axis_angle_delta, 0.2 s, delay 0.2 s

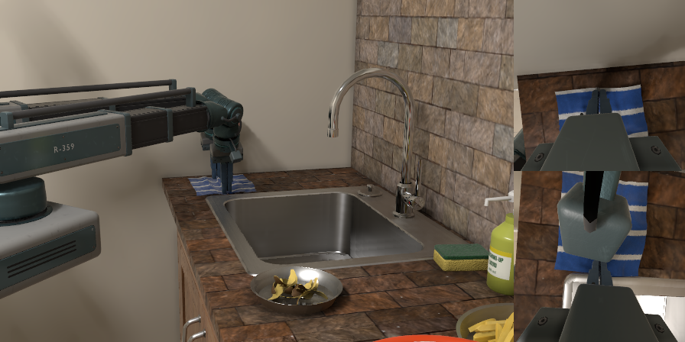R 729 -183 16, 27 19 -94, 71 -71 6, 2. L 843 -71 16, 28 19 -94, 70 -71 7, 2. Camera -651 -1119 486, 83 50 -25, 52 -85 0

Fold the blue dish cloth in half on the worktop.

right position: 0.1 -0.1 1.2; rotation: -0.73 -0.69 0.00 16.1; gripper: 0.0
left position: 0.1 -0.1 1.2; rotation: -0.72 -0.70 0.00 15.9; gripper: 0.0
